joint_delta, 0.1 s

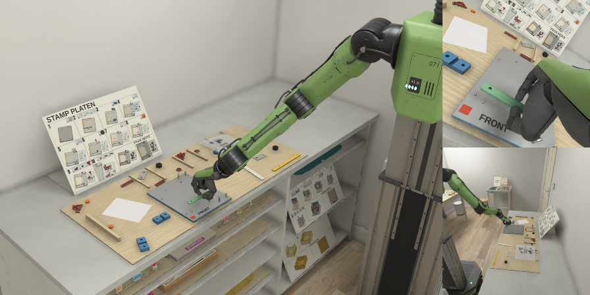R joints -11 41 69 -59 103, 309 -590 52, 10 -5 -99, -7 -100 4, 3, tips 18 33 106, 18 58 108, 6 45 63, -10 43 56. Torso joints 900. Base. Camera 1393 391 1067, -67 -56 -49, -65 76 2

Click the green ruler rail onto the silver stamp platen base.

R522486453531471497t499505497i501494496m500500500r500500500 B500500500
